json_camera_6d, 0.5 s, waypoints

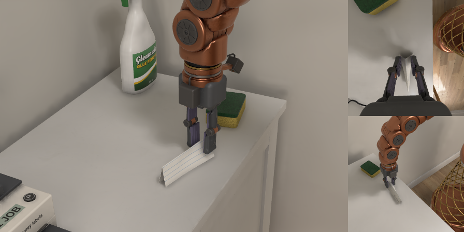R 50 45 1053, 1 87 50, 77 31 -55, 24. Camera 1397, -2 -87 -50
{"arm": {"position": [0.050, 0.045, 1.053], "rotation": [0.633, -0.389, 0.669, 0.774, 0.308, -0.553], "gripper": 0.024}}

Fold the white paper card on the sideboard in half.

{"arm": {"position": [0.050, 0.042, 1.051], "rotation": [0.633, -0.390, 0.668, 0.774, 0.309, -0.553], "gripper": 0.000}}
